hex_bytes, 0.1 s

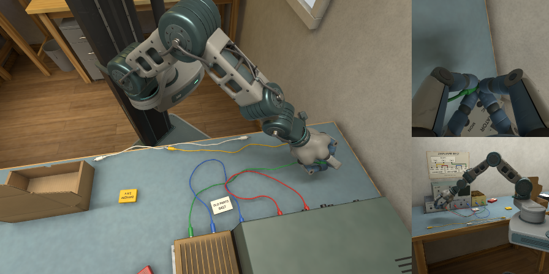R 374 550 248, 75 64 -15, 30 -54 -78, 8, tips 0 -18 156, 11 0 152, 0 9 152, -18 0 156. Base. Camera 664, -1 85 53, 100 1 0

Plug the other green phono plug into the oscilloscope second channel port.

80784578979B7858A7FFF80081C7F37D68007E58007E37E58288007D9800800800
